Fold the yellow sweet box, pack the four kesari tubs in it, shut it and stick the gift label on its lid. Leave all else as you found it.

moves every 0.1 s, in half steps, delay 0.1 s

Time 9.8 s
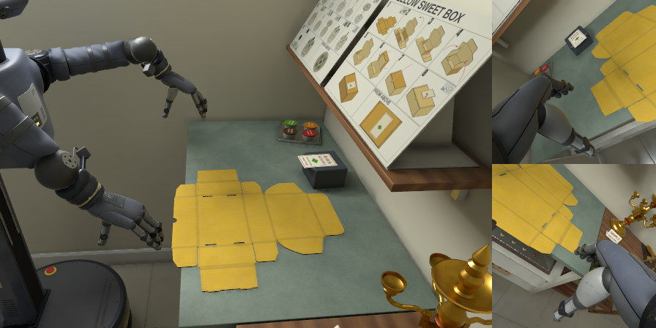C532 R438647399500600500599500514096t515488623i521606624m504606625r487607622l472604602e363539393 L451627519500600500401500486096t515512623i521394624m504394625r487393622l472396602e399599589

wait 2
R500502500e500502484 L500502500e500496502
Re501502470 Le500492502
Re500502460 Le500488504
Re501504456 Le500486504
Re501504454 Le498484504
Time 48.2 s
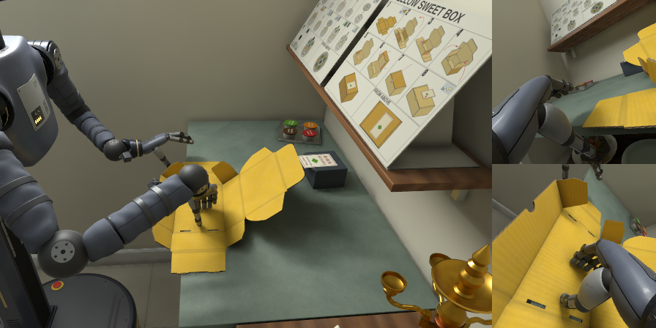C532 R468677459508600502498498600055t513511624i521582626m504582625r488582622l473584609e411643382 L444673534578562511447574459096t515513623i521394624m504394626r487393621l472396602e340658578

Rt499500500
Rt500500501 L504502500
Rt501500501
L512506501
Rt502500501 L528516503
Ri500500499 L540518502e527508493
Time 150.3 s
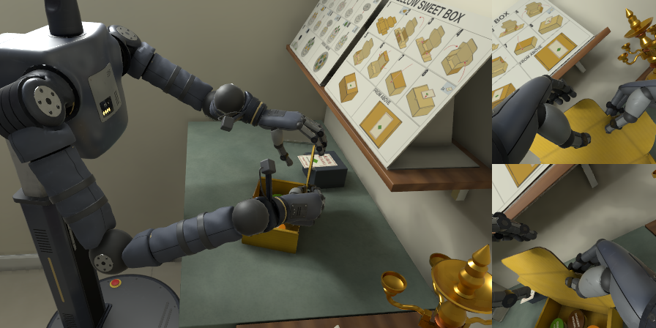C532 R537634432519531593598501480000t516540624i522552625m505553624r487552622l472551609e430651394 L535617440554583485421556525069t515495625i521412626m504411625r487410621l473409608e475623527

R500502500l501499500 L493530505
L477520506
L467516506
L459518507
L457522509l499498500
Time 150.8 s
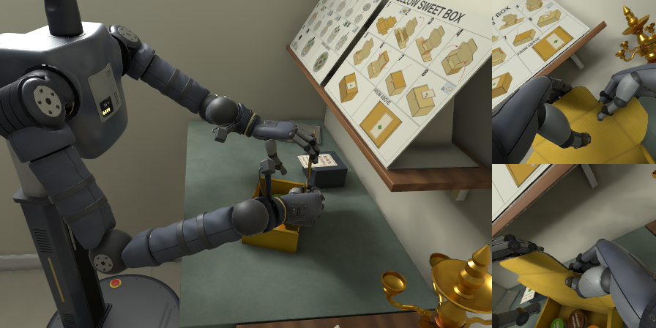C532 R537634432519531593598501480000t515540624i521552625m504552624r488552622l473551610e430651394 L529622442556581483422558524071t515495625i521407625m504411625r487410621l473407608e472628531

L459524507501500506500i500505501
L465526506504500515500i500506501r500501500
L469528507508500523500i500507500m500503500l501503501
Rt502519492i499490496m500496498r500497499 L473528505507500525500m500505500r501503500e503496492
Rt500499500i500499500m500499500r500499500l499500500 L482526502508500523500i500508500
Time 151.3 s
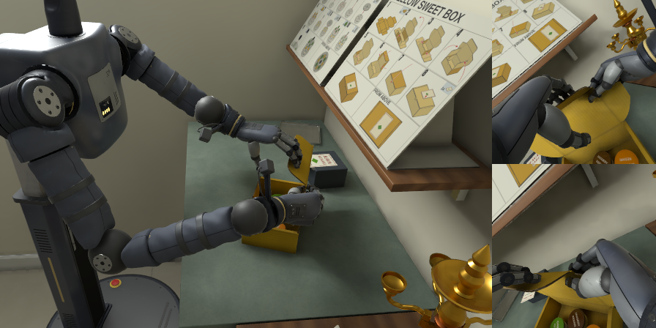C532 R536634432519531593598501480000t515539624i522552625m504552624r488552622l473551610e430651393 L519627444545588486416548525072t515496625i521408625m504408625r487410621l473408608e470631531

Rt500499500i500502500m500502500r500502500l500502500 L490520501506500517500m500505500r500501500
Rt500499500i500504500m500504500r500504500l500503500 Li500507501m501506500
R503498490t500500499i500505500m500505500r500505500l500505500 Lr500499500
R499492474t500496499i500510500m500508500r500510500l500510500 Li500505500m501506500
R494484449t500493499i500512501m500510501r500511500l500511500 L500510498
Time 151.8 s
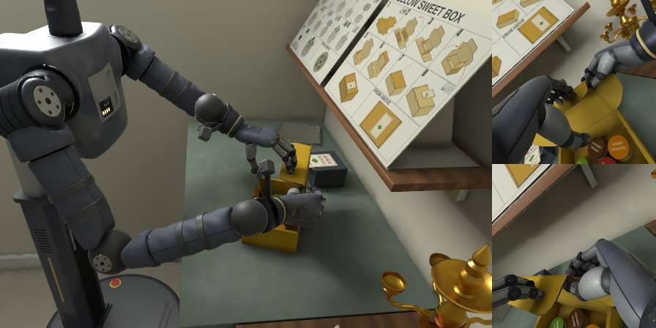C532 R536633430519531593598501480011t515531625i522557625m504558624r488558622l472557609e430651392 L517629445540591488413542526068t515496625i521414626m504411625r488411621l473409608e470630530

R488476426t500494499r500509500 L500516498i500502500
R491472422492500503500t500495499i500504500m500505501r500505500l500507500 L500524498502500504500
R497470439475500505500t500499499 L504530498501500506500i500499501
R497474453463502508500t500502500 L508534499501500508500i500498500m500501501
R489484456457502509500 L510536499503500508500i500498500
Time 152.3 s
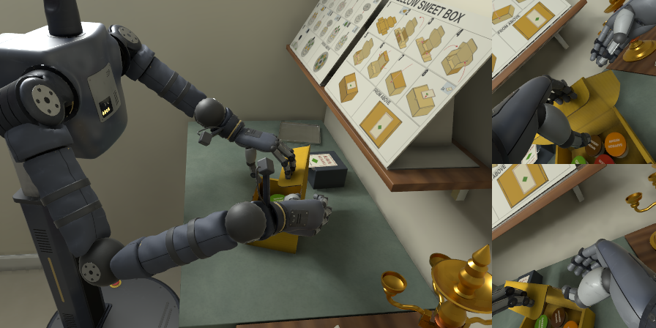C532 R534627413518546587598501479025t515525624i522566625m504566625r488567622l473568609e431644379 L518634444538592488412540526067t515495625i521415626m504413625r488411621l473409608e469632531

R485498468459502507500i499501500 L512532499i500497500m500501501
R491514489465500506500 L514526498501500506500i500498500m500500501
R498520504477500506500 L512520497i500499500m500499500
L510514499m500498500
R502502502498500500500 L498508502
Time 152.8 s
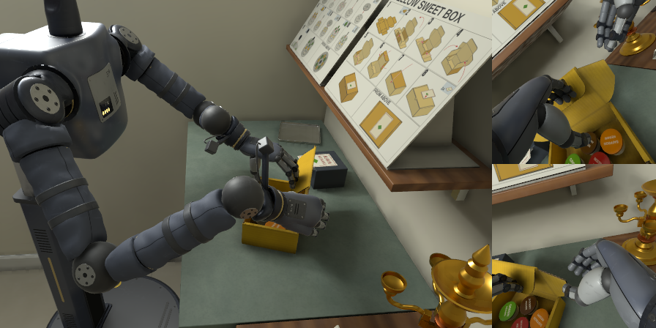C532 R532630409516568572597501477024t515527624i521567625m504566625r488567622l473568609e432640373 L520639444535593489411537527069t515495625i521411626m504413626r488411621l473409608e468633530

L481502504
L463490508
L449476510m500499500e500500504
L449468521t500493500i500507500m500509500r500509500l500510501
L466464538t500490500i500511500m500512500r500512500l500514501
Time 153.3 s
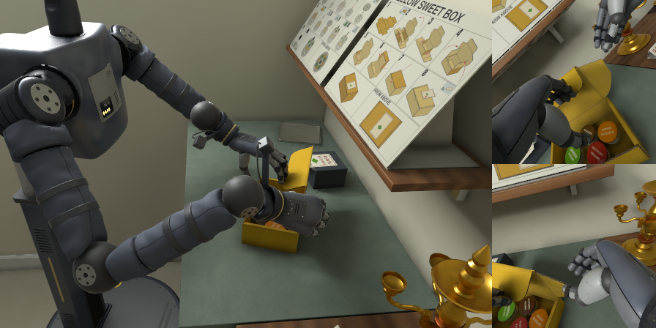C532 R532630409516568572597501478024t515527624i521567625m504566625r488567622l473568609e432640373 L510635447535593489411537526066t515494625i521413626m504414626r488413621l473412609e467634532

L481470566496502504500t500490500i500511500m500512500r500512500l499512500
L491482596485502510500t500490500i500512500m500513500r500512500l499510500
L507494619474502519500t500491500i500512500m500508500r500511500l500505500e453502632
L524502627465504524500t500490500i500506500m500506500r500505500l500505500e435492652
L542504625459506526500t500500499m500502499r500504500l500504500
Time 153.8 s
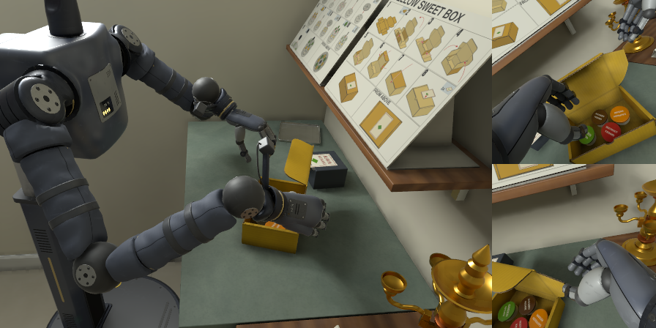C532 R532630409516568572597501478024t515527624i521567625m504566625r488567622l473568609e432640373 L509631472523593472407529523032t515478625i521431626m504431626r488431621l473428609e458634560

L557504619457506527500t500491498i500507499m500505499
L572500609457506527500t499496500i500503500m500502500
L586498598457504527500t500491499i500505499m500502500
L597496583457504525500t501482495i500509497m500505498
L606494562459504524500t500501500i500498500m500499500
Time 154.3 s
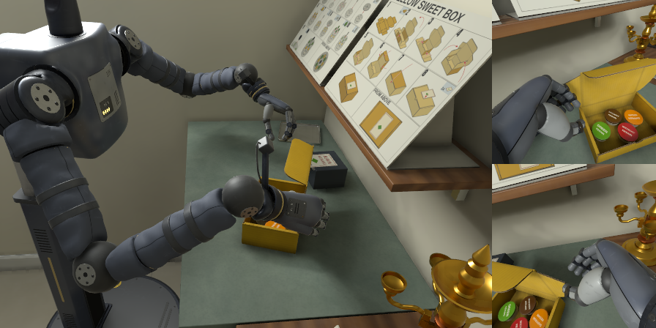C532 R532630409516568572597501478024t515527624i521567625m504566625r488567622l473568609e432640373 L529631500498577437403513519014t515467623i521438624m504436625r488433621l472431609e447625581

L599492533470502517500
L582496507487500509500m500497501
L557500490
L534504480
L518506482
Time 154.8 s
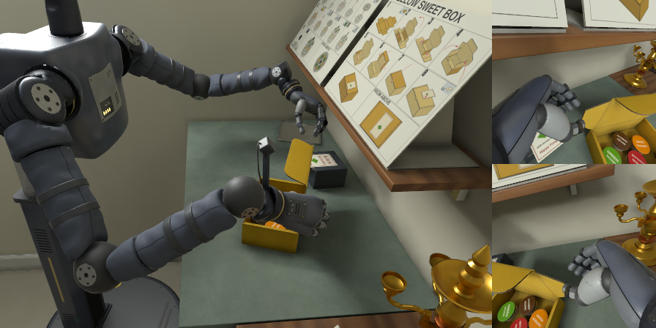C532 R532630409516568572597501478024t515527624i521567625m504566625r488567622l473568609e432640373 L549630501492568427402508519024t515473624i521434625m504434625r488433621l472431609e459624571

hold
L502502498
hold
hold
R502522522 L499522474501504506500
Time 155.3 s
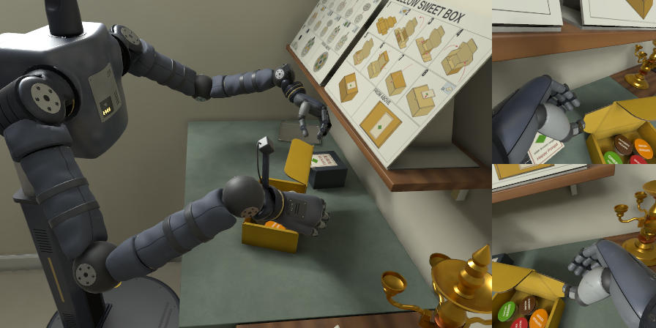C532 R532630409516568572597501478024t515527624i521567625m504566625r488567622l473568609e432640373 L550630500492568427402508518024t515473624i521434625m504434625r488433621l472431609e459624570

R503544543 L500542450503506512500
R505544543500500502500 L500542450503506512500
R505530529t500503500i500496500m500496500r500496500l500495500 L500528466503504510500t500497500i500504500m500504500r500504500l500505500
R500514516t500504500i500495500m500495500r500495500 L500514484t500496500i500505500m500505500r500505500l500506500
Rt500504500i500495500m500495500r500495500l500494500 Lt500496500i500505500m500505500r500505500l500506500
